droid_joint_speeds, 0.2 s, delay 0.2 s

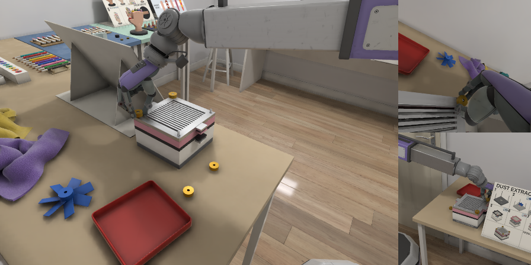R joints -1 81 238 34 -62 -67, 808 114 877, 0 0 -100, 55 84 0, 17, tips 16 31 121, 24 62 123, 5 63 122, -8 29 64, -17 31 56. Torso joints 695. Base. Camera 391 517 1216, 40 -71 -58, -85 -52 5

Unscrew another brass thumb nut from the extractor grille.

[-0.23, -0.03, -0.122, -1.20, 0.81, 2.43, 0.79, 0.000, 0.000, 0.000, 0.000, 0.000, 0.000, 0.000, 0.005, 0.002, 0.000, 0.000, -0.009, 0.000, 0.000, 0.000, 0.000, 0.000, 0.000, 0.00]
